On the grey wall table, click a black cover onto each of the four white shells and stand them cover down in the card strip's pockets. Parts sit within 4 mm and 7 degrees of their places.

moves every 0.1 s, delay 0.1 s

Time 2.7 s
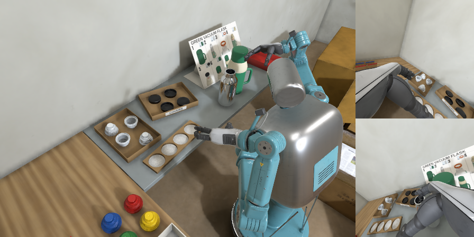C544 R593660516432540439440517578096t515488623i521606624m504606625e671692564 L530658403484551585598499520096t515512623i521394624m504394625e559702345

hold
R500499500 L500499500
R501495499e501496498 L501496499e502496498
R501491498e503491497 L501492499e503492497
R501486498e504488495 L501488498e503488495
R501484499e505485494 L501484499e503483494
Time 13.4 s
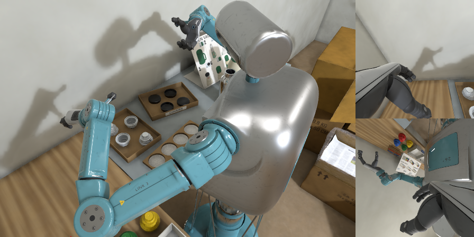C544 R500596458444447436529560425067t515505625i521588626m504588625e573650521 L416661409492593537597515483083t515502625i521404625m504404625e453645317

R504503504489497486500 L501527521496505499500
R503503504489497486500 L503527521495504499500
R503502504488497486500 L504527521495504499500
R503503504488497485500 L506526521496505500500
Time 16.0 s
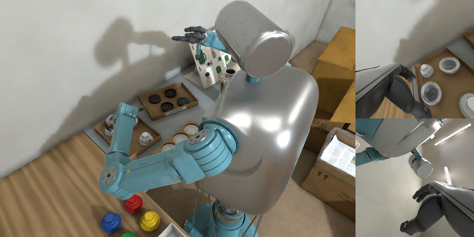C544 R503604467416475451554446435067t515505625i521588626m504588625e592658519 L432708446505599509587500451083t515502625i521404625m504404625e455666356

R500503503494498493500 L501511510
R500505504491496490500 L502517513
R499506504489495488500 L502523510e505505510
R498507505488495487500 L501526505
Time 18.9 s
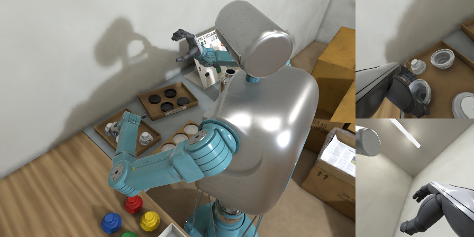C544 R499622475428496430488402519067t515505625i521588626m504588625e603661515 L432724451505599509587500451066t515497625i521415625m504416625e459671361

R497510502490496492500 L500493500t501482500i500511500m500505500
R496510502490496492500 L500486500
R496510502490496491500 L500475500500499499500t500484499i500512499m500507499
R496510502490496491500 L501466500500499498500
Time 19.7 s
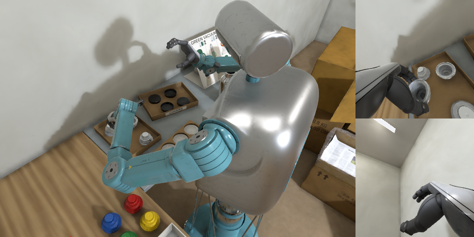C544 R496631476436490424461419543067t515505625i521588626m504588625e604663514 L435706451513598512590494456061t515493625i521418625m504417625e456666361

R496511501490497492500 L511486500505490485500
R496512501490496492500 L511486500505490485500
R496512501489496492500 L511487500505491484500
R496511501489497492500 L511487500505491484500
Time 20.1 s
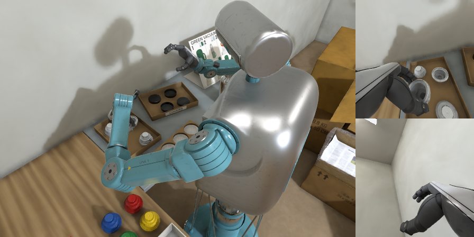C544 R495635476439486422449432553067t515505625i521588626m504588625e605664513 L440700452532592523592477468061t515493625i521418625m504417625e455666361

R496512501489497492500 L511487500505490485500
R496512501489496492500 L512487501505490485500
R496512501489496492500 L512487500505490484500
R495512500490497492500 L512487500505490484500
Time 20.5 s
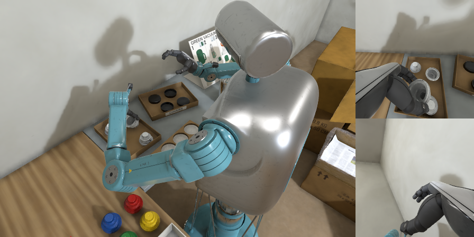C544 R493640477441480422439448560067t515505625i521588626m504588625e605666512 L446694452547581536588458479061t515493625i521418625m504417625e456667360

R495513500490497493500 L511487500505490485500
R496513500489497493500 L512488500505491485500
R496513500489497492500 L512488500505491485500
R496513499489497492500 L512488500505490485500
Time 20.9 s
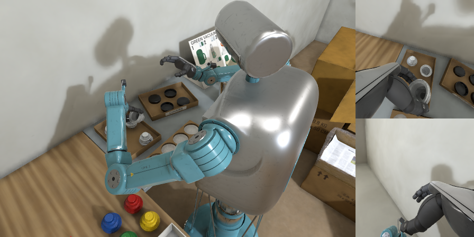C544 R491645477442474423431465564067t515505625i521588626m504588625e605667511 L451688453558565549579440487061t515493625i521418625m504417625e457669359

R496513499489497493500 L512488500505490485500
R496513499489497493500 L513488500505490484500
R496513499489497492500 L513487500505490484500e505507495
R496514499489497492500 L513487500505490485500
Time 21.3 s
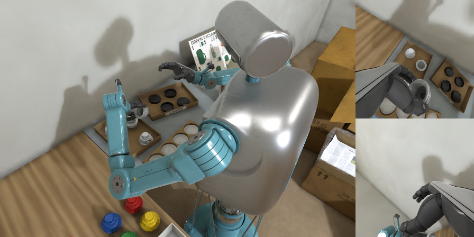C544 R490651476442468425425484565067t515505625i521588626m504588625e604669509 L457682453563547562564424493061t515493625i521418625m504417625e460673358

R496514499489497493500 L513488500505491485500
R496514499489498493500 L513489500505491484500
R496514499489498493500 L513488500505490485500
R497515498489498493500 L514487500505490485500
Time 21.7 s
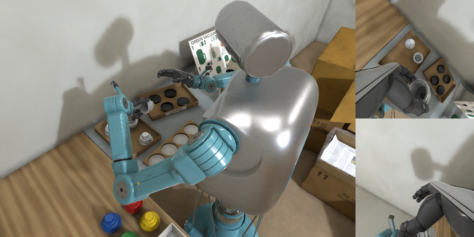C544 R488657476441461429422503563067t515505625i521588626m504588625e604671508 L462676454561527574546411495061t515493625i521418625m504417625e463677356

R497515498489497493500e498502499 L515487500506490485500
R496514498488497493500e498502499 L514488501506491485500
R496514498489498493500e499503498 L514489503505491486500
R497514498490498493500 L515490506504492487500
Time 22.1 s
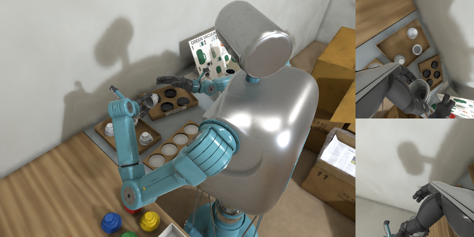C544 R486662475440456434421522557067t515505625i521588626m504588625e603673507 L468669454553508584526404493061t515493625i521418625m504417625e468682355

R498511498492498494500 L515493509503494490500t502484499
R498507499494499496500 L513496512502497494500
R499504500497500498500 L509498510
R499501500499500499500 L505499507
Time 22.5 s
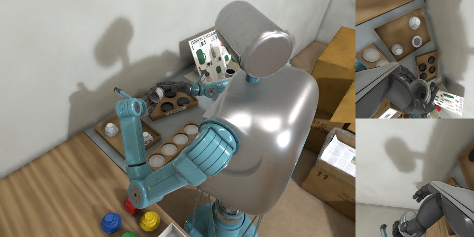C544 R485667475438453438422534553067t515505625i521588626m504588625e603674506 L474666458547499588515402490060t516493625i521418625m504417625e473686358

R500500500
hold
hold
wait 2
R499500498
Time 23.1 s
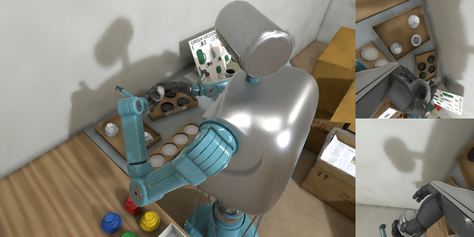C544 R485667475437453438422534553067t515505625i521588626m504588625e603674506 L475666460547499588515402490060t516493625i521418625m504417625e473686360

R497500494
R494499489499501500500
R491499485
R489499483
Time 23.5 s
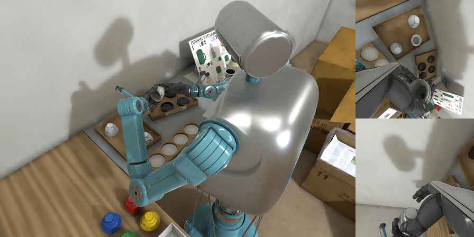C544 R483667472437453438422535553067t515505625i521588626m504588625e603678502 L475666460548499588515402490060t516493625i521418625m504417625e473686360

R489500484500501501500
R493501489
R496501494
R498500498500500499500
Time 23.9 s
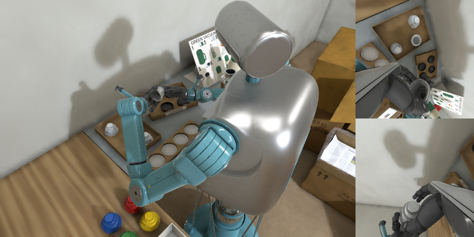C544 R480666466437452439423534553067t515505625i521588626m504588625e600689490 L474666459548499588515402490060t516493625i521418625m504417625e473686360

hold
hold
hold
Rt500502500i500499500m500497500 Lt500484499
Rt500505500i500497500m500495500
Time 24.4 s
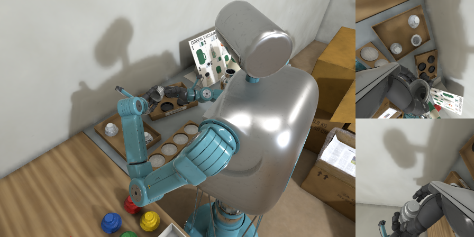C544 R479666466437453439423534554067t515505625i521588626m504588625e599692485 L475666460548499588515402490060t516493625i521418625m504417625e473686360

R500500499m500495500
Rt500504500i500496500m500495500
Rt500504500i500496500m500495500
Rt500504500i500496500m500495500
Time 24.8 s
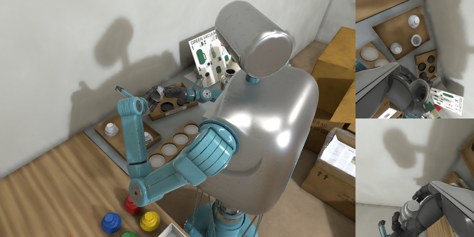C544 R479666465437453439423534554058t515510625i521584626m504582625e599692484 L475666459548499588515402490060t515493625i521418625m504417625e473686360

Rt500504500i500496500m500495500
Rt500499500i500495500m500495500
Ri500495500m500499500
Ri500495500
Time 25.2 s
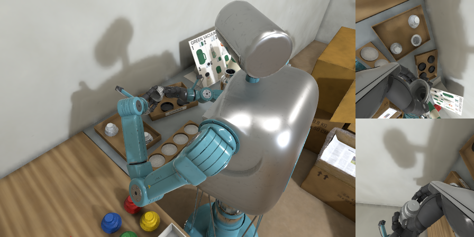C544 R479666465437453439423534554051t515512625i521579626m504578626e599692484 L475666459548499588515402490060t515493625i521418625m504417625e473686360

Ri500494500m500501500 L500500500500499500500t500488500i500508500m500504500
Rt501517498i500489498m500494498 Lt500496500i500503500m500501500
Rt502535493i499479495m500488497 Lt500501500i500499500m500499500
Rt504547484i499471490m500483495 Lt501501500i500499500m500499500
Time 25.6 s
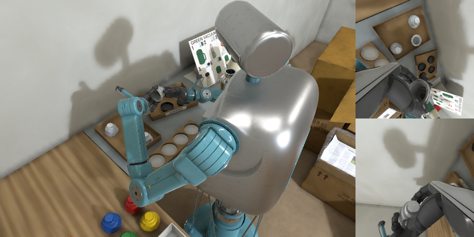C544 R479666465437453439423534554048t515512624i521575626m504577625e599692484 L475666459547499588515402491062t514494625i521417626m504417625e473686360

Rt504545485 Lt501502500i500498500m500498500
Rt504546483i499469489m501482495 Lt501502500i500498500m500498500
Rt504544484i499469489m501482495 L499500499t500505500i500493500m500493500
Rt504544484e500496508 L497500495t500510500i500488500m500488500
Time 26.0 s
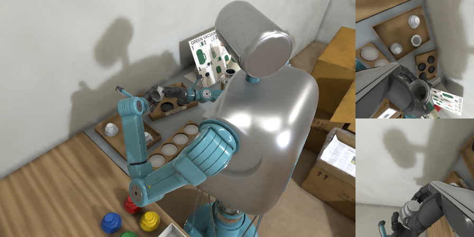C544 R479666465437453439423534554043t515517624i521574625m504575625e599692484 L475666459547499588515402491067t515496625i521415626m504414625e473686360

R500501501501500500500t503538488i499473492m500484496 L493501491500501501500t500507500i500489500
R500502504503501498500t503532492i498478494m500487497e502505490 L489502489499503503500
R501505507505502495500e503513472 L486505490499505506500
R502509511507502492500t503532491e503512471 L486507495498507509500
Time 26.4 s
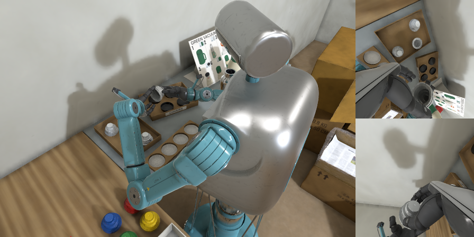C544 R479667467435456438424535555043t515516624i522573625m504575625e599692484 L471667456549501587518402491086t515504625i521403626m504403625e472685357

R503512514509503490500e502508479 L487509501497509513500
R503512516510504489500e501505487 L489510506497510515500
R502512517510504488500 L489510508497511515500
R502512517510504488500 L489510507497511515500
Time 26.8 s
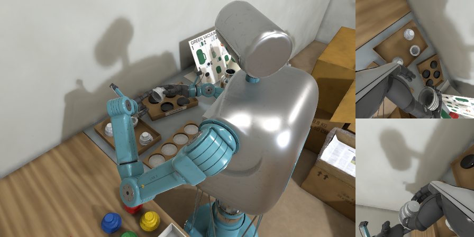C544 R480673473427475437432537563044t515515624i521573625m504575625e601696475 L466671456559514579535407491086t515504625i521402626m504403625e467681357

R502512516510504488500 L489511507497511515500
R502513516510504489500 L489511508497510515500
R501512516510504489500 L489510508497510515500
R501512516510504488500 L490510508497511515500
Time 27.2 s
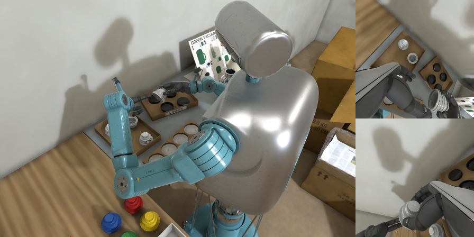C544 R481679480421497439443538573044t515515624i521573625m504575625e600696475 L462677459566532568553416487086t515504625i521402626m504403625e463676361

R501512515510504488500 L490511508497511515500
R502512515510503489500 L490510508497510516500
R502512515511503489500 L490510508497510516500
R501513515511504488500 L491510508497511515500
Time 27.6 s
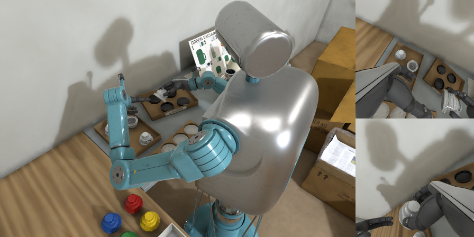C544 R481685487419520444453536581044t515515624i521573625m504575625e598695477 L457682462567550555568430481086t515504625i521402626m504403625e460671365

R500513515510504488500 L491511508497511515500
R501512515510504488500 L491511508497510515500
R501512515510504488500 L491510508497510515500
R501512515510504489500 L491510508497511515500
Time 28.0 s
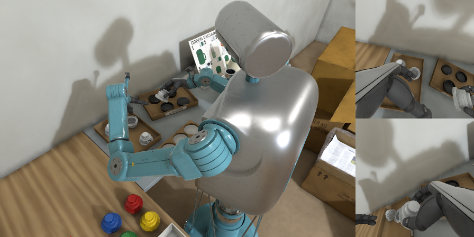C544 R482692494422542454464530588044t515515624i521573625m504575625e595695480 L453687465562567542579445472086t515504625i521402626m504403625e458667369

R501512515511504489500 L491511508497511515500
R501513514511503488500 L491511508497511516500
R500513515510503488500 L492511508497511516500
R500513515510504488500 L492511508497510515500
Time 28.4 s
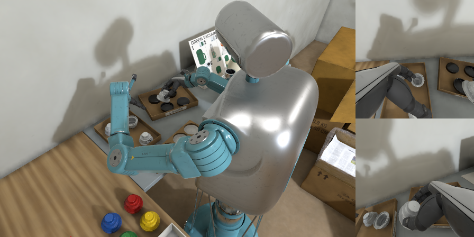C544 R483698500428561466473521594044t515515624i521573625m504575625e591694483 L449692468551581529584462460086t515504625i521402626m504403625e457664373

R500513515510504489500 L492511507497510515500
R500513514510504489500 L492511507497511515500
R500513514510504488500e488496507 L492511508497511515500
R500514514510504489500 L493511508498511515500
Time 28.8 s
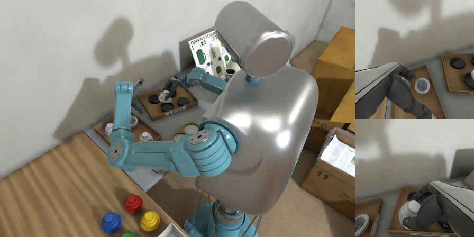C544 R483704507439576480481511598044t515515624i521573625m504575625e586693485 L445697471535592518583479448086t515504625i521402626m504403625e457662377

R500516514509503490500 L492512507498511515500
R500519513507502492500 L491513507497510515500
R500520512505502495500 L491513508497509514500
R501519509502501497500 L491514508498507510500
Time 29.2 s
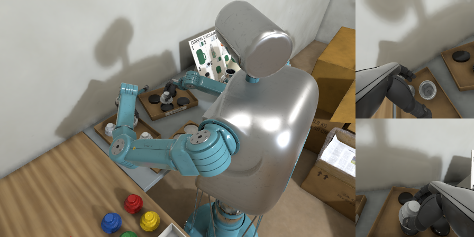C544 R484712514449586492486501599044t515515624i521573625m504575625e582692487 L440703474516598510576494436086t515504625i521402626m504403625e458661380

R501514506 L491514507499505507500
R500508503 L494511505
L497506503
L498503501500500501500
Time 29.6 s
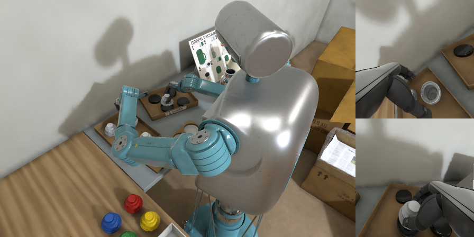C544 R484717516451587493487500599044t515515624i521573625m504575625e582692486 L437708476508599507573499431086t515504625i521402626m504403625e460661383

hold
R500500500
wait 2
R500501500501500499500
R499503500501500498500
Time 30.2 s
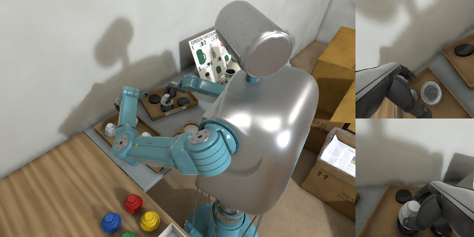C544 R484717516451587493487500599044t515515624i521573625m504575625e582692486 L437709477507599507573500431086t515504625i521402626m504403625e460661383

R498507500500500497500
R498512500500500497500
R499516499500500498500
R500517499
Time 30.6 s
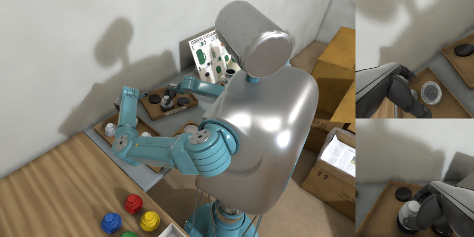C544 R483721516454589494487500599044t515515624i521573625m504575625e581692486 L437709477507599507573500431086t515504625i521402626m504403625e460661383

R500515500e502500500
R500513500
R500512501
R501514499t501536490i499477494m501486496
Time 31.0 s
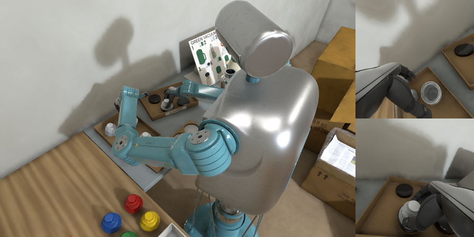C544 R483726516454588494487500599044t516515624i521573625m504575625e581692485 L437709476507599507573500431086t515504625i521402626m504403625e460661383

R501516499t501540487i499474492m501485495
R501516500499500498500t503544484i499472490m500484495
Rt503546483i499471490
R501515499
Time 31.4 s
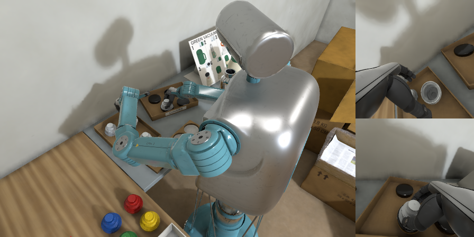C544 R483727516453588494487499599042t518515624i522572625m504573624e581693485 L437708476507599507573500431086t515504625i521402626m504403625e460661383

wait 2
R501512499
R501509499
R501501499
R501491499
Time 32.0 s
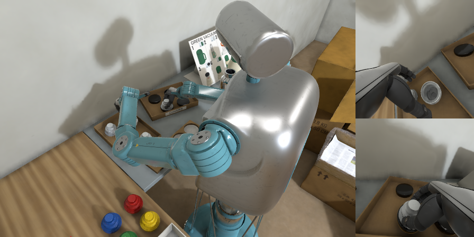C544 R483727516453588494487499599041t518516624i523572625m504573624e581693485 L437709476507599507573500431086t515504625i521402626m504403625e460661383

R500477499
R500465499t503543485i497474491
R502466494500497500500t503536490i497478494m501487497
R504471489500494500500t502533491i498480494m501488497e503494510
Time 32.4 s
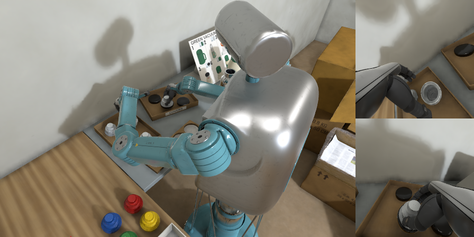C544 R483719516454589494487500599042t516516624i522572625m503574625e580692486 L437709477507599507573500431086t515504625i521402626m504403625e460661383

R506480480500490500500
R509488471500486500500t503537489i499476493m501486496
R511494465499483499500t502533491i499479494m501488496
R512497463500482499500t503538489i499476493m501486496
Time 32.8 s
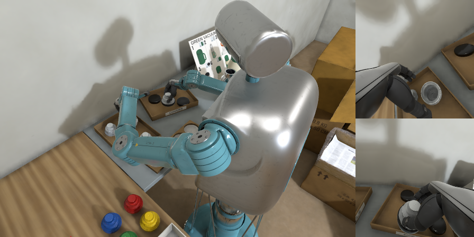C544 R486710507456589488473500596043t517515624i521573625m503574625e584690489 L437709477507599507573500431086t515504625i521402626m504403625e460661383

R512498463500482500500t503542486i499473491m501485495
R512498462499481500500t504546483i499471489m501483494
R511498462499481500500e515495506
R511498462500482500500i499471490e513495507
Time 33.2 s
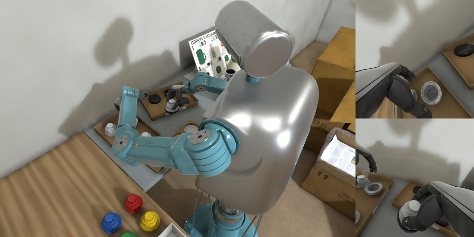C544 R491708491461589476448500586042t517516624i521572625m503574625e592690490 L437709477507599507573500431086t515504625i521402626m504403625e460661383

R511498463500482500500m501484495e511495505
R511497463499481500500
R511498463499482499500
R511501464500483499500t504541486i499474491m501485495
